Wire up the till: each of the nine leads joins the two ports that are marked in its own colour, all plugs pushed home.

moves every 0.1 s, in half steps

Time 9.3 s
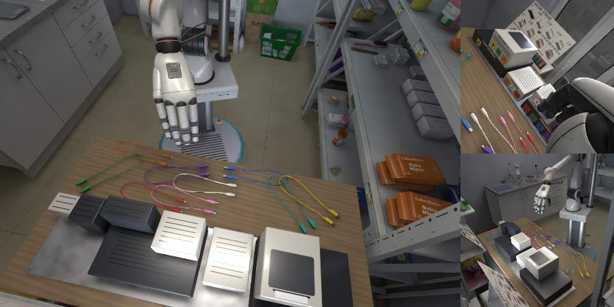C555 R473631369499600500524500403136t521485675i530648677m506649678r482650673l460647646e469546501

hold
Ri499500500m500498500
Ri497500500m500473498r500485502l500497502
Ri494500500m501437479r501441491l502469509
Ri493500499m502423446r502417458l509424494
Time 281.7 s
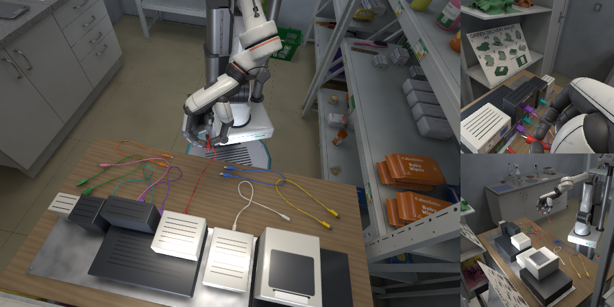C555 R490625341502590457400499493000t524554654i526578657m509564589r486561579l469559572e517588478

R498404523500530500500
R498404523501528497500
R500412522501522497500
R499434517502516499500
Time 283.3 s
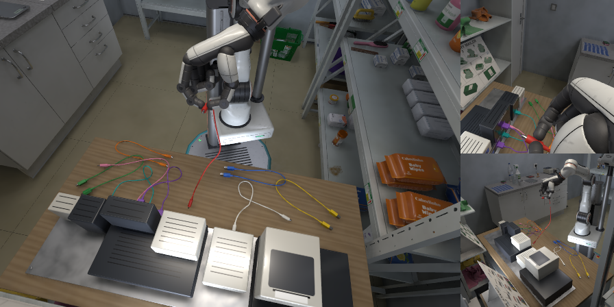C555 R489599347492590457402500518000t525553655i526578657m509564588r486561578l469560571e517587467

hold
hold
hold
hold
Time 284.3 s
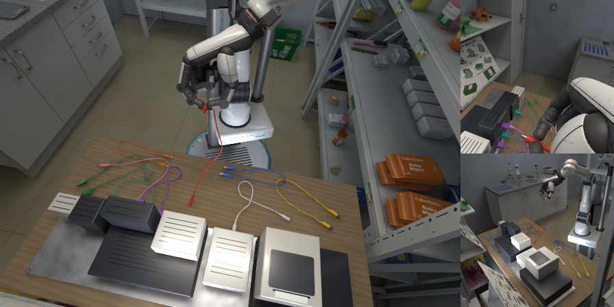C555 R489599348492590457402500518000t525553655i526578657m509564588r486561579l468559572e517587468

R507566529512496504500t502514493i503487493m500500501l501500500
R511582524516494502500t502517491i503484491
R515592504514492500500t503519489i504482489
R517594489512492499500t503522488i502479486
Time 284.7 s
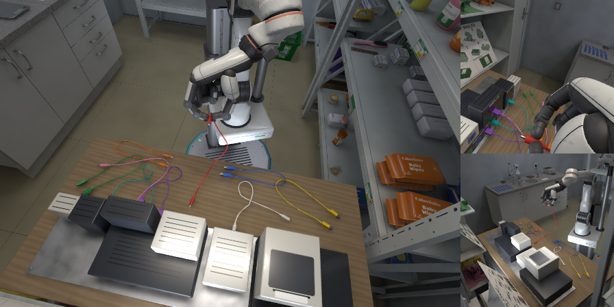C555 R492617353492594466401497513000t525553655i530578657m509564589r486561579l468560572e516587474

R516594477509494499500t504524486i501477484
R514590474506494498500t505526484i505475483
R514592471504494495500
R516592470503496493500
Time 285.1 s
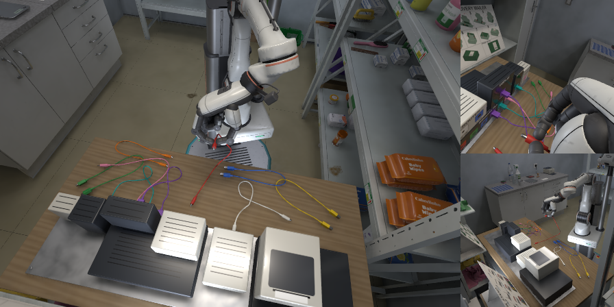C555 R495638348495596471400498508000t525554654i526578657m509564589r486561579l468560572e516587471

R515588468500496493500
R515588466499498491500
R514586464498500489500
R514586464497500488500
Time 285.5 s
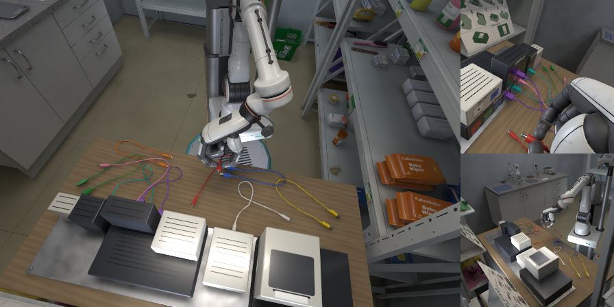C555 R499658340502596472400504506000t525553654i526577657m509564589r486561579l468560572e517586464

R514586464497500488500
R514588464498502487500
R514586464498504487500
R513586462498504487500
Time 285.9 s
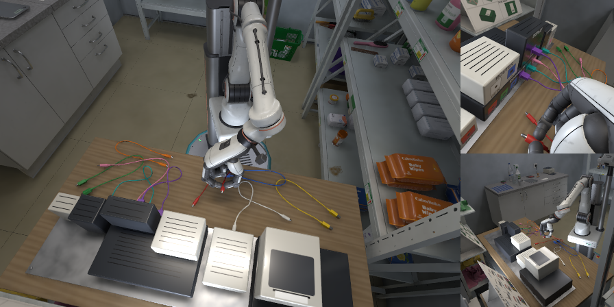C555 R503677333510595471401513508000t525553654i526577657m509564589r486561579l468560572e518587453

R515586461499504488500
R514582459501504490500
R508558461500504493500
R499530467
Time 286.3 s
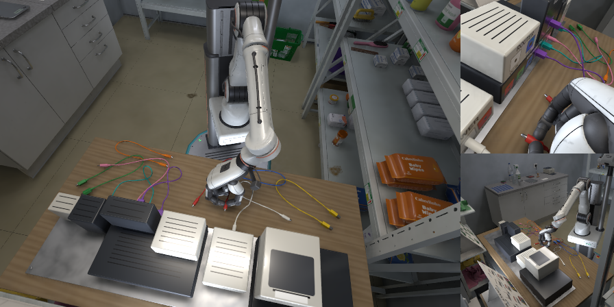C555 R506694324516595471403520511000t525553654i526577657m509564589r486561579l468560572e520589439

R498508479
hold
R500496500497502499500t504523487i505478486m500500499r500500499
Rt503519490i504482489m500501497r499501497l500501499
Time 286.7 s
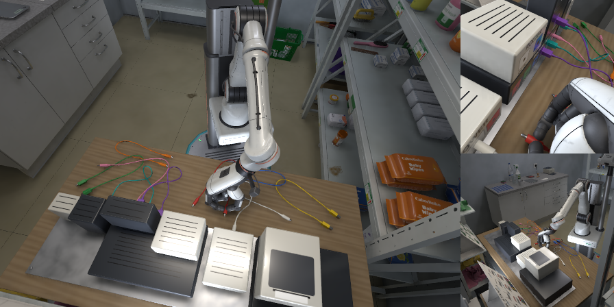C555 R506696322516594471403520512000t525553655i526577657m509564589r486561579l468560572e520589437

Rt503515492i503486492l500501498
Rt502512494i502488494m500501499r500501499l500501499
Rm500500501l501500501
hold
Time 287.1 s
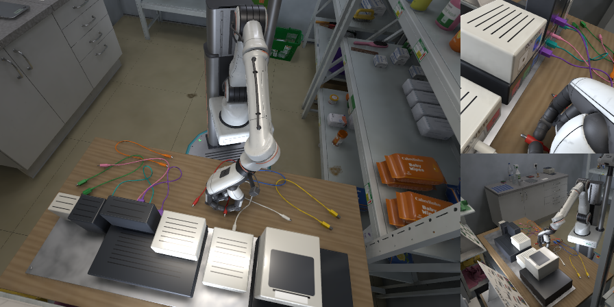C555 R506696322516594470403521512000t525553655i526577657m509565587r486562578l468561571e520589437

Rm500499502r500499501l501499501
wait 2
R497498492
R495498482502498499500
R494496473
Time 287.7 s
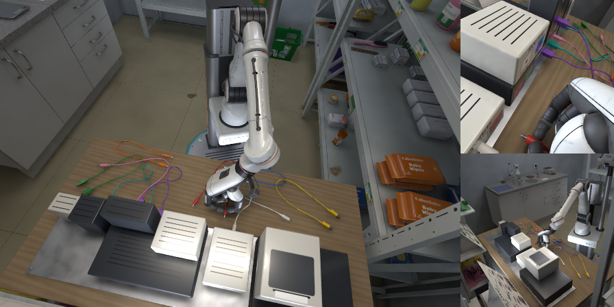C555 R506695320517594471403521512000t525553655i526578657m509564589r486561579l468560571e520590435

R493496468503500501500
R494496466
R494498466
R496496472500500500500t502516492i503486492l501500501
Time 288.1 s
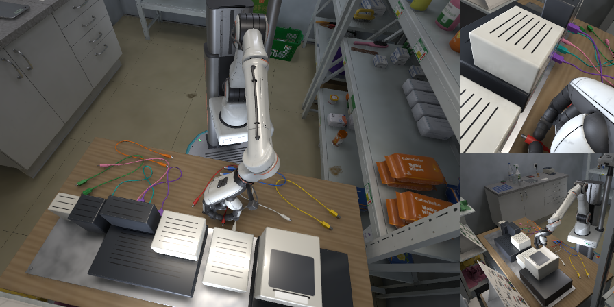C555 R504695312516595472403520512000t525553655i526578657m509564589r486561579l468560571e520592428

R498496482t502515492
R497498492t502513493i502488493
Ri502488493
hold
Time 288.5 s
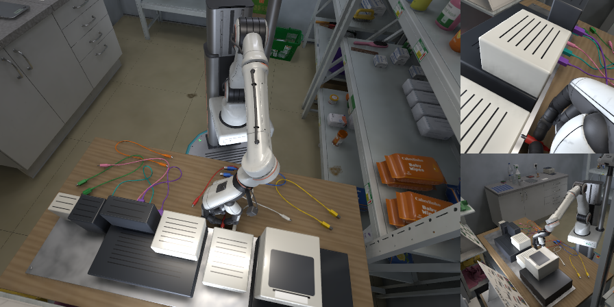C555 R504695309516595473403520512000t525553655i526578657m509564589r486561579l469560572e520593425

hold
hold
R501498502
R502498503
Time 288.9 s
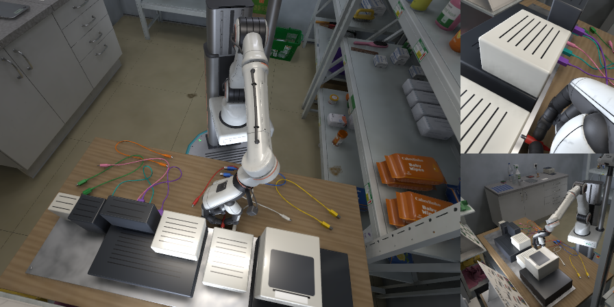C555 R504695309516595472403520512000t525553655i526578657m509564589r486561579l469560572e520593426

R502498503502500499500
hold
hold
R498498501
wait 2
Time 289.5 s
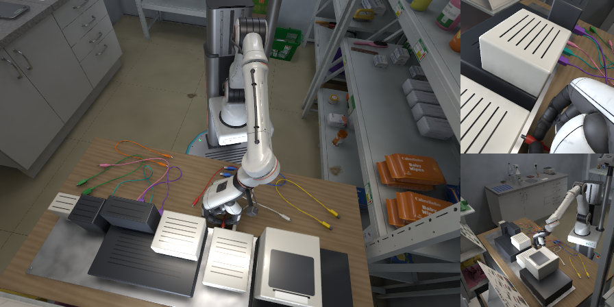C555 R504695310517595473403521512000t525553655i526578657m509564589r486561579l469560572e520593425

R498498501496504501500
R498500501493506500500
R499500498
R498498497
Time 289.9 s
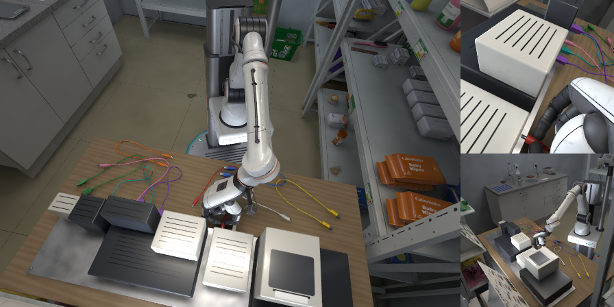C555 R504695309516594470403521514000t525553655i526577657m509564589r486561579l469560572e520593426

R497498495
R498498494t503514492i502487492
Rt504517491i503484491r499500500
Rt504519489i504482489
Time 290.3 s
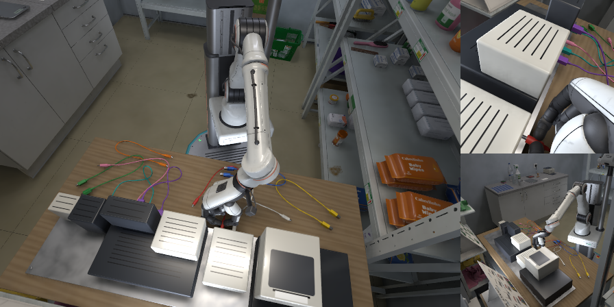C555 R504695308516594470403521514000t524553655i526578657m509564589r486561579l469560572e520594425

Rt505522488i505480487
Rt505525486i505477485
Rt506527484i506475483
R498496494500502500500
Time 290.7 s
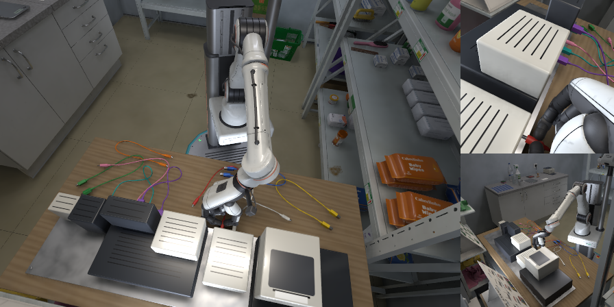C555 R504695308516594470403521514000t524553655i526578657m509564589r485561579l468560572e520593425

R499496491503504501500
R498496487504504499500
R500496486504504499500
hold
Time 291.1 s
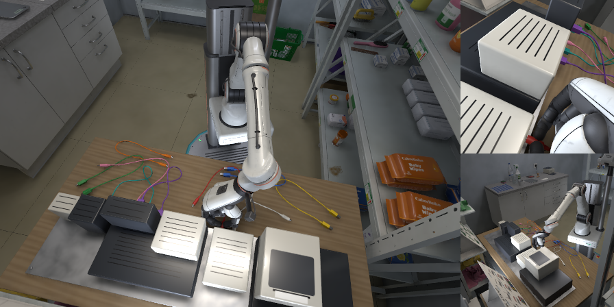C555 R503695307515595472404521519000t524554655i526578657m509564589r485561579l468560572e520595422

hold
hold
hold
hold
R498496494
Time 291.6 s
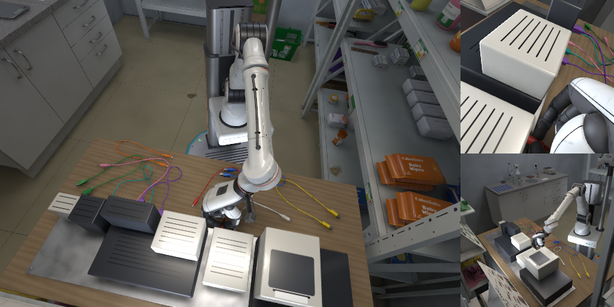C555 R503695307515595472404521519000t524554655i526578657m509564589r485561579l468560572e520595421

R498496489
hold
hold
hold
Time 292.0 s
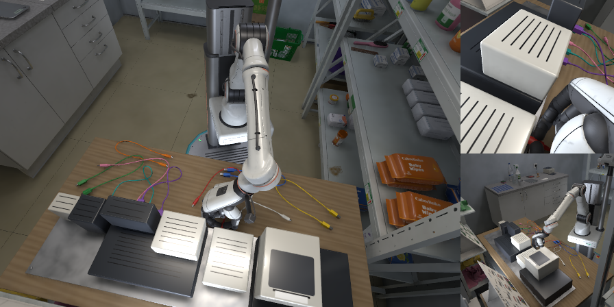C555 R503695306515595472404521519000t524554655i526578657m509564589r485561579l468560572e520595421

R499496496t503514493i503486493
R500496500t500500501i500499500l500500501
Rt500499500i500501500l500500501
Rt500498500i499502500l501500500
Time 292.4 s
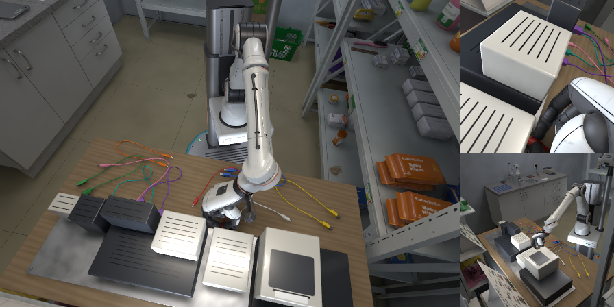C555 R503695306515595472404521518000t524553655i526579658m509564589r485561579l468560572e520595421

Rt500498499i499502499l501500500
Rt500497500i499503500
Rt500492500i499510500m500498506r501497504l501497503
Rt500494500i499508500m500497510r501496505l501498504
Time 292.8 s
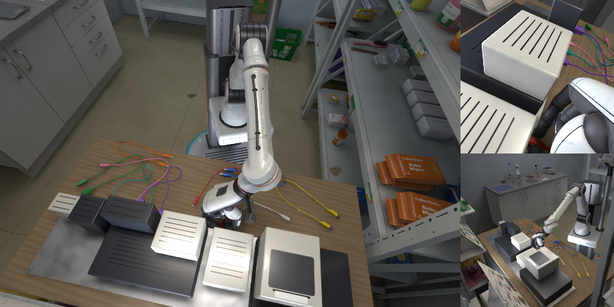C555 R503695306515595472404521518006t524547655i525586657m509563592r486559582l469558574e520595421

Rm500498512r500497510l501497508
Rm499500509l501499505
Rm499501506r500499505
Ri500499499m500500503r500500503l501500502
